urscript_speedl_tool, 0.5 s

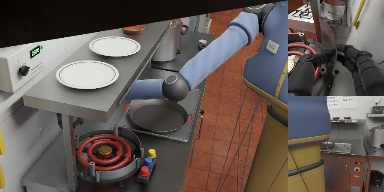R -305 892 1181, -19 50 -84, -98 -6 18, 0, tips 0 -10 176, 15 9 177, -15 8 178. Base. Camera 1070, 3 51 86, 100 -5 0

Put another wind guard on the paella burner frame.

speedl(in_tool([-0.019, -0.022, 0.072, 0.42, -0.16, -0.30]), a=5)
rq_move(255)
set_thumb([0.000, 0.000, 0.000])
set_index([0.000, 0.000, 0.000])
set_middle([0.000, 0.000, 0.000])
set_base([0.000, 0.000, 0.000])
